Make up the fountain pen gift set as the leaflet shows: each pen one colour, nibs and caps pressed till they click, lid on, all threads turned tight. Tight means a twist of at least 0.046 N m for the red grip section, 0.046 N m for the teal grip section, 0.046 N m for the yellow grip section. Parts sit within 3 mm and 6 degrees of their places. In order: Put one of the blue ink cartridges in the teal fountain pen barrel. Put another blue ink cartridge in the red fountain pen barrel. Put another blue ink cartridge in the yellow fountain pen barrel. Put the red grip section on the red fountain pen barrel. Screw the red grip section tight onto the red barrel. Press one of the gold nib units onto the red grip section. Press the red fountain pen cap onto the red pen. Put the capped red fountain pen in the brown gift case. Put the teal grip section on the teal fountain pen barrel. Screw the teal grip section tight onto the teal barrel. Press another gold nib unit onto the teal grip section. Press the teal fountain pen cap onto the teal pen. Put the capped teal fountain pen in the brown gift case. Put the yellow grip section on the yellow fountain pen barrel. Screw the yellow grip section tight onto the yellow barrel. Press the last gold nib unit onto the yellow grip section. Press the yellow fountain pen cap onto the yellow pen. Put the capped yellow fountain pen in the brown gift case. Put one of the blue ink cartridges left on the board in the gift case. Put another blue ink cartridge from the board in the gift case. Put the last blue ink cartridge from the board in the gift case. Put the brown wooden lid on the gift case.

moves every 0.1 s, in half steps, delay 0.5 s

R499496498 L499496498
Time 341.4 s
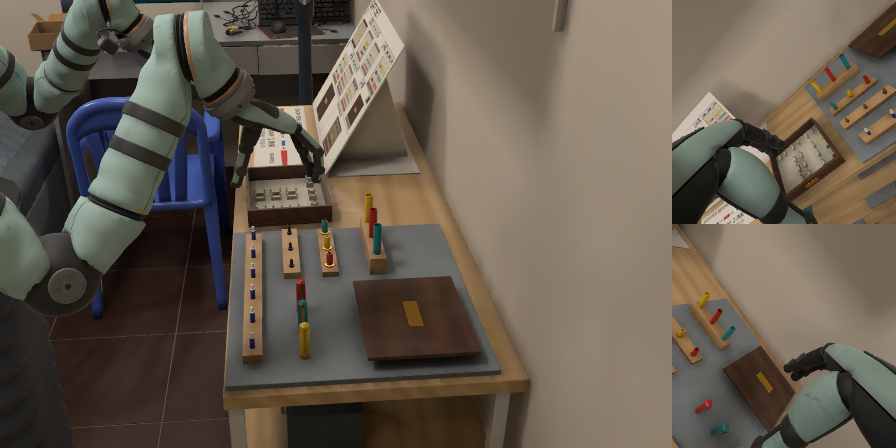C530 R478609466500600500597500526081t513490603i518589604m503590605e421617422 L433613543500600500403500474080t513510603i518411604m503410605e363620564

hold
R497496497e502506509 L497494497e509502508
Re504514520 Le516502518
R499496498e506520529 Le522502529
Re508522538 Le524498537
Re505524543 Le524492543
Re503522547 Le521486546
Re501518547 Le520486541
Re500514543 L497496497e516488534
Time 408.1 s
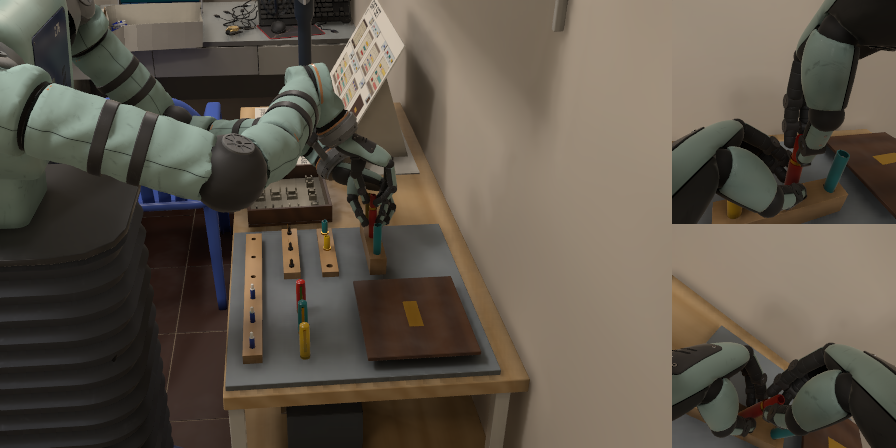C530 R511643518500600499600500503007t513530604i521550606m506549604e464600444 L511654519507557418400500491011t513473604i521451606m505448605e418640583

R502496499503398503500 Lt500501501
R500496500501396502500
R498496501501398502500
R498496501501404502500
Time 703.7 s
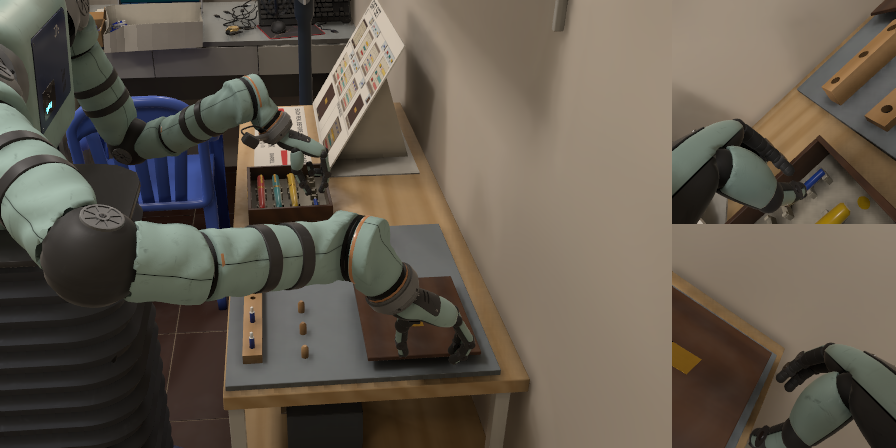C530 R526657439499598517600502495050t513508605i520570605m505571606e442595394 L487656558511599492401511492004t513472605i513448605m505463557e398648588

L468482385535552470500e531488502
L469484387535552470500m500500502e540486497
L469486387535552470500m500500502e549482490
L465494388535552470500e552478487
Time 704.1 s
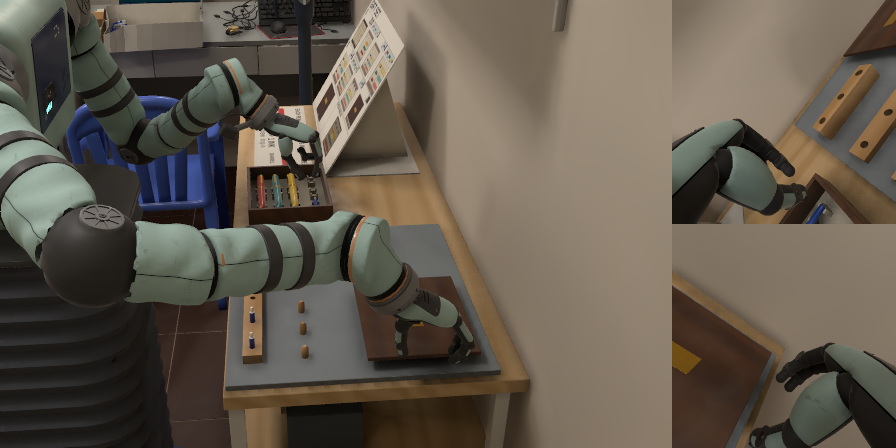C530 R526657438498598517600502495050t513508605i520570605m505571606e442595394 L483645542526596506405525518004t513473605i513449605m505463559e402647587

L463502389536552472500e555476482
L462510391536552472500m500500501e557472475
L460514392535552470500e559470468
L459514393533552471500e561466461
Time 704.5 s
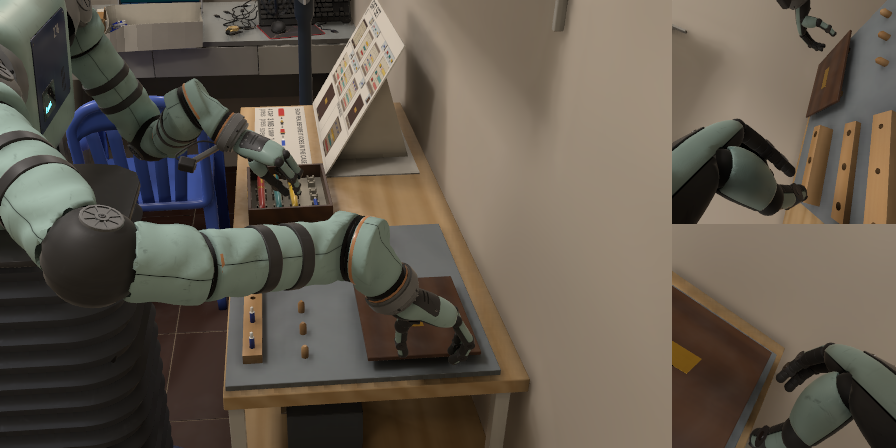C530 R526657438499598517600502495050t513508605i520570605m505571606e442595394 L477641517552584516427534560004t513473605i513449606m505463561e411644585

L460516395535550473500e561460451
L465516404533546474500
L472518416529542478500
L489530441520530486500
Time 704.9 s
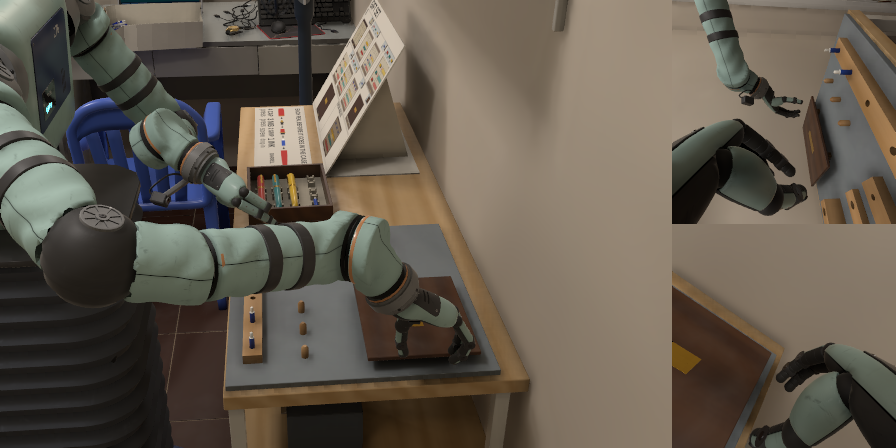C530 R526657438499598517600502495050t513508605i520570605m505571606e442595394 L469643492576564512464525590004t513473605i513449606m505463562e423639578

L505542469509518492500
L514540488503508497500
L514532498
L507518502
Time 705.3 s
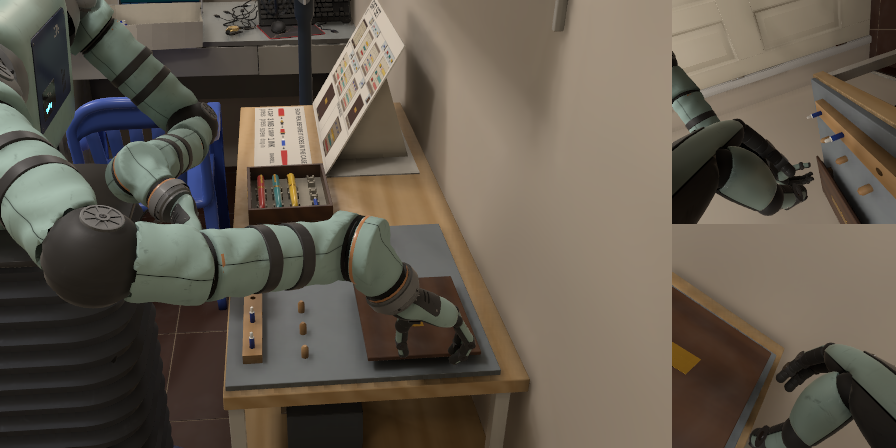C530 R526657438499598517600502495050t513508605i520570605m505571606e442594394 L462646470589546498500504600004t513473605i513449606m505463562e433631566

hold
hold
hold
L503502500
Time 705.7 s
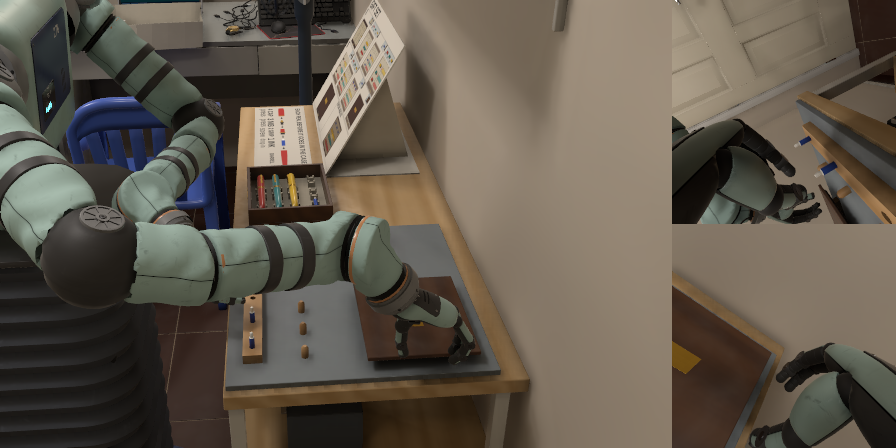C530 R526657438499598517600502495050t513508605i520570605m505571606e442594394 L464655465590543493508500600004t513473605i513449606m505463562e435629564

L504508499502502499500e507492496
L503512500e506494498
L503512500499500498500e502500499
L503510500
L501508502
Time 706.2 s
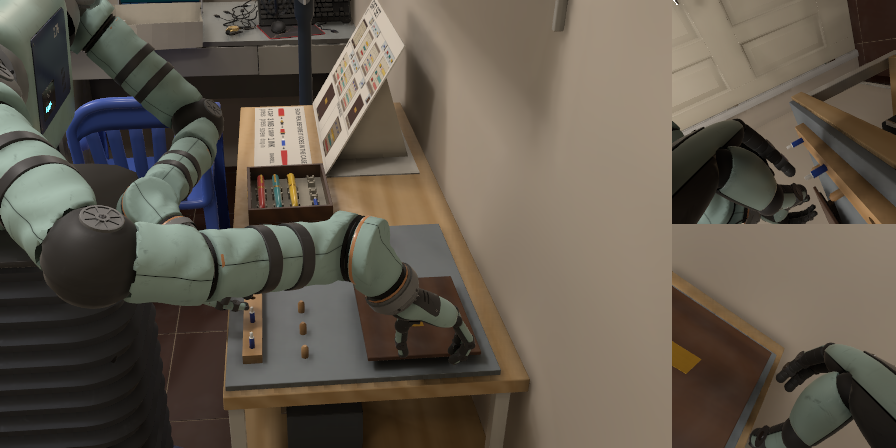C530 R526657438499598517600502495050t513508605i520570605m505571606e442594394 L465656465590543493508500600004t513473605i513449606m505463562e435629564

L501506502
L501506502
hold
hold
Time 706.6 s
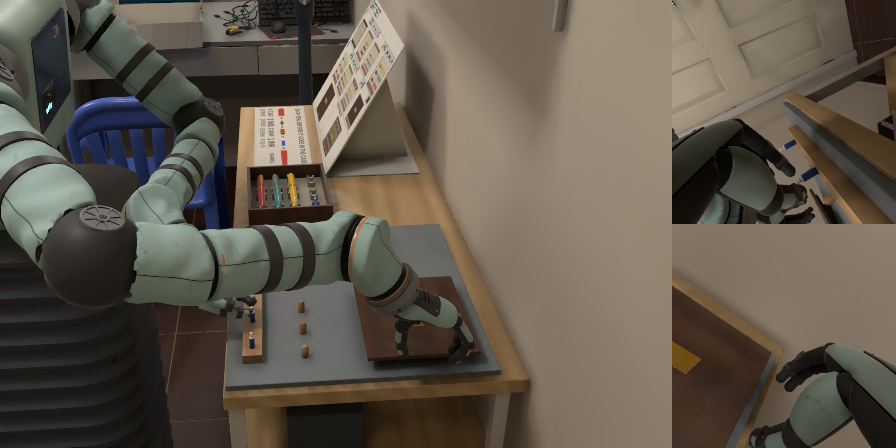C530 R526657438498598517600502495050t513508605i520570605m505571606e442595394 L466659465590542492509500600004t513473605i513449606m505463562e436629563

hold
Lt500494500i501507500
hold
Li501508499
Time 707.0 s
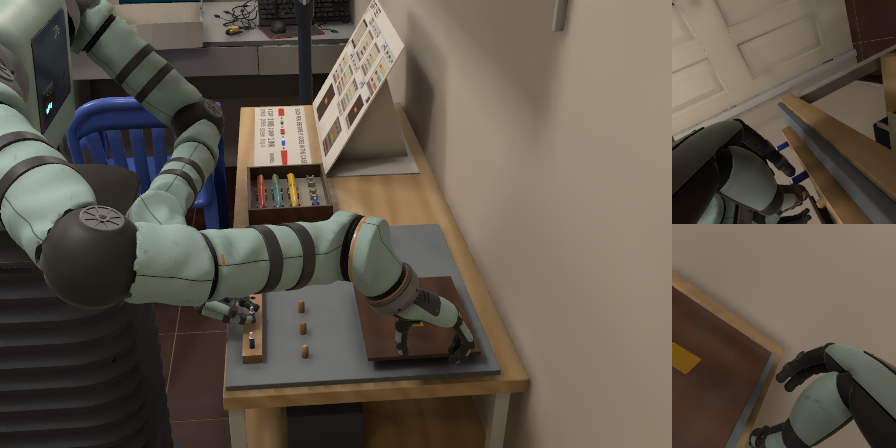C530 R526657438499598517600502495050t513508605i520570605m505571606e442595394 L467661465590542492509500600004t513473605i513449606m505463562e435629563

Lt500494500i500506499
Lt500495498i500507498
Lt501491497i502510497m500500498
Lt501487495i502513495m500500497
hold
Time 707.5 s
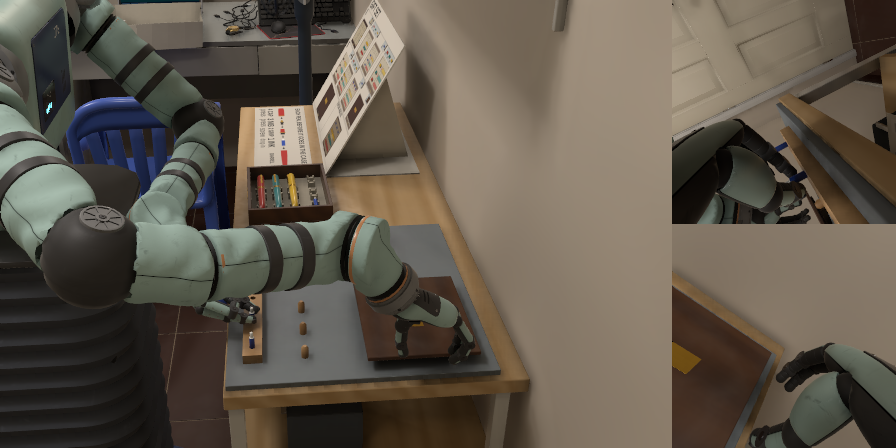C530 R526657438499598517600502495050t513508605i520570605m505571606e442595394 L467661465590542492509500600000t513469605i514453606m505463562e435629563

Lm500500497
Lt502488496i502511496m500500497
hold
hold
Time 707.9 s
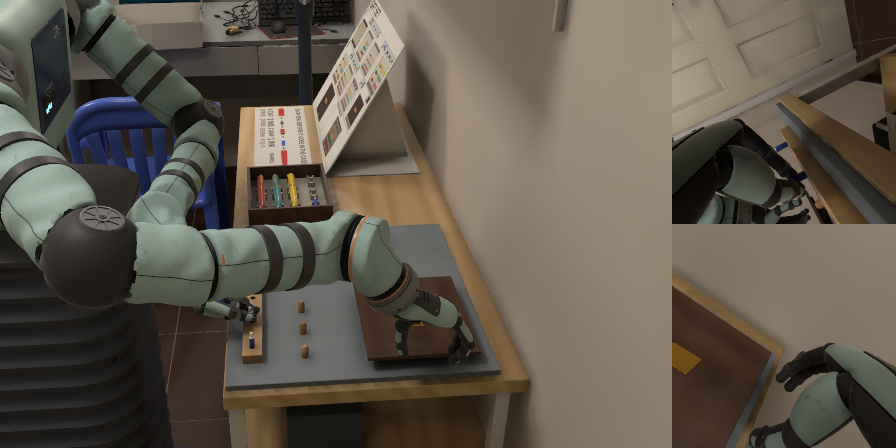C530 R526657438499598517600502495050t513508605i520570605m505571606e442595394 L467661465590542492509500600000t513469605i514456606m505463562e435629563

L497472503m500500497
L498446507498498501500
L503438531491488508500
L508440562482474516500m500500498e488510542
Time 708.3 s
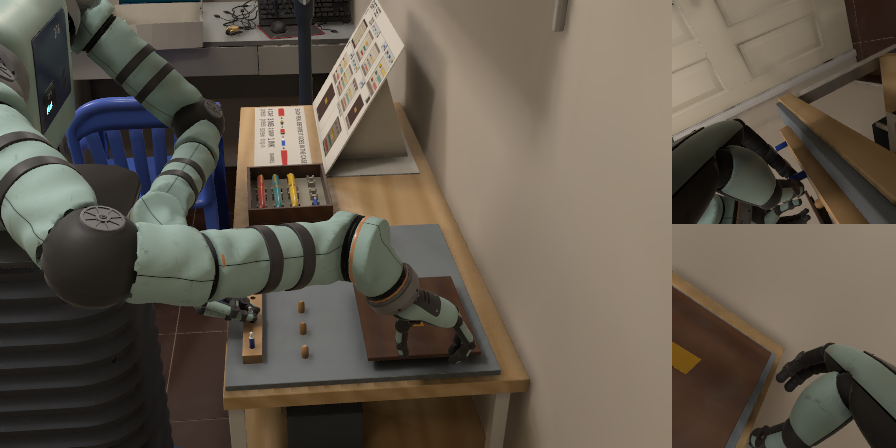C530 R526657438498598517600502495050t513508605i520570605m505571606e442595394 L467661465590542492509500600000t513468605i514456606m506463557e435629563

L514456593475460524500
L520474615469452529500
L522484624465448530500
L522486624465448530500e437534559
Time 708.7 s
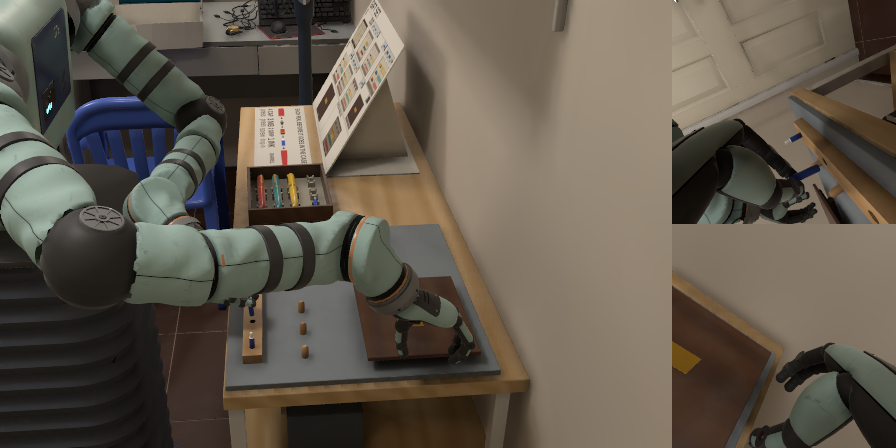C530 R526657438499598518600502495050t513508605i520570605m505571606e442595394 L467652467589545494505503600000t513468605i514456606m506463555e436628566

L522486624468448530500e441526551
L524488627468446530500e440524541
L524492627466446531500e442522534
L523496628466446531500e444518527
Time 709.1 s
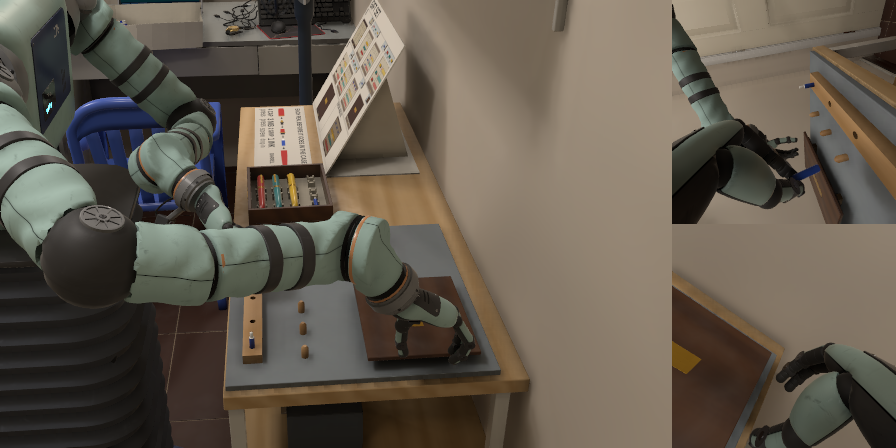C530 R526657439498598517600502495050t513508605i520570605m505571606e442594394 L471646491576564510470522593000t513468605i514456606m506463553e426636580

L523500628468446530500e451512523
L523504628468446530500e460508518
L524506630466446531500e470506515
L523506628468448533500
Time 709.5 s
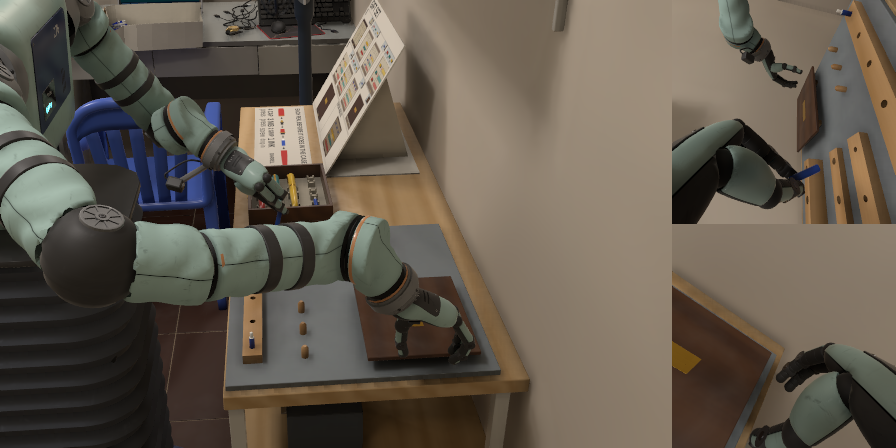C530 R526657438498598517600502495050t513508605i520570605m505571606e442595394 L476644519552584516431530566000t513468605i514456606m506463553e413641591

L520506622471450530500
L518508611472454526500
L513524583480466520500
L506542553489478512500
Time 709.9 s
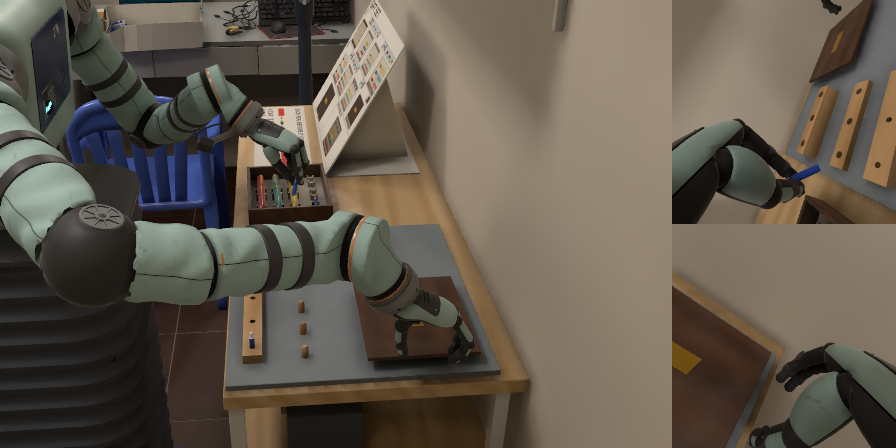C530 R526657438499598517600502495050t513508605i520570605m505571606e442595394 L482646546524597508406521526000t513468605i514456606m506463553e404643596

L501544526494488505500
L498536507
L498520501
hold
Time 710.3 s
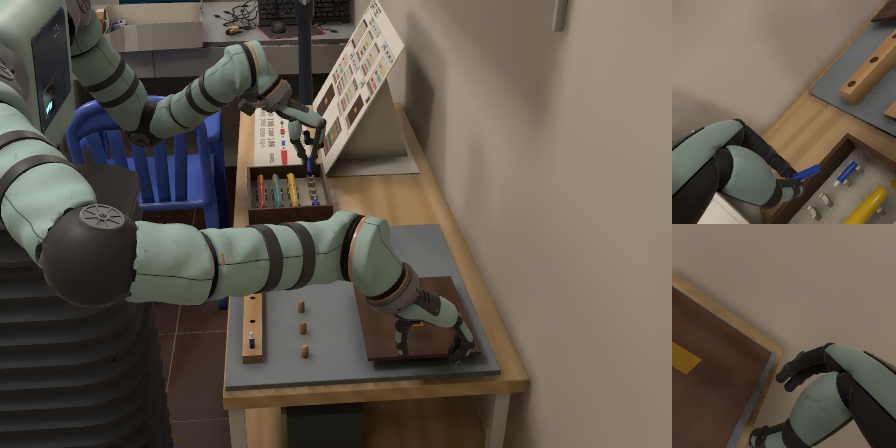C530 R526657439499598517600502495050t513508605i520570605m505571606e442595394 L486649569503600492400503493000t513468605i514456606m506463553e402642598

hold
hold
L496516501492496488500
L494532502486494478500
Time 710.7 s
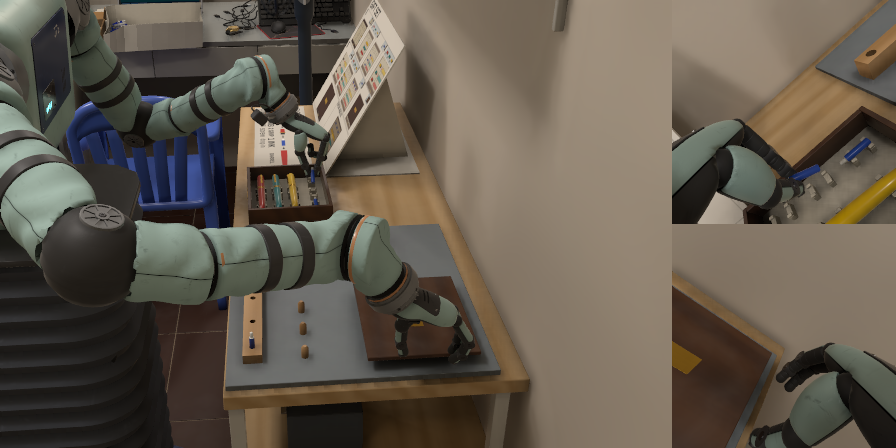C530 R526657439499598517600502495050t513508605i520570605m505571606e442595394 L486657572501599490401500488000t513468605i514456606m506463553e399643599

L494526502491496484500
L494514502
L497506500499500498500
hold
hold
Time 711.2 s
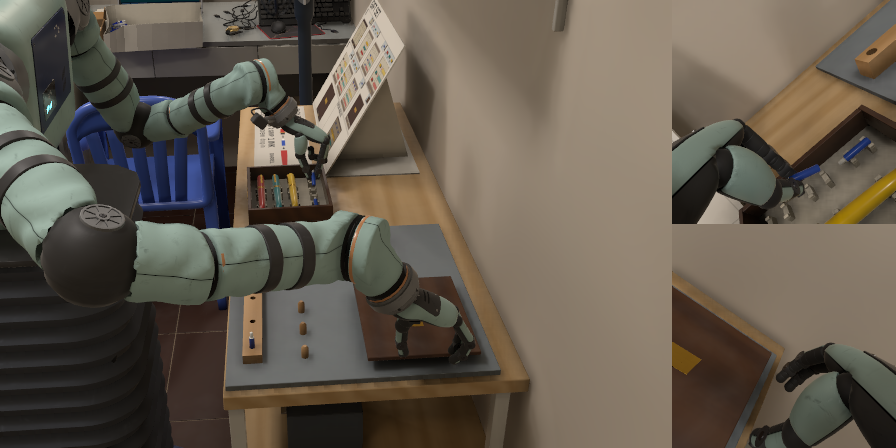C530 R526657439498598517600502495050t513508605i520570605m505571606e442595394 L486660572507599486401505485000t513468605i514456606m506463553e393645599

hold
hold
L499506498
hold
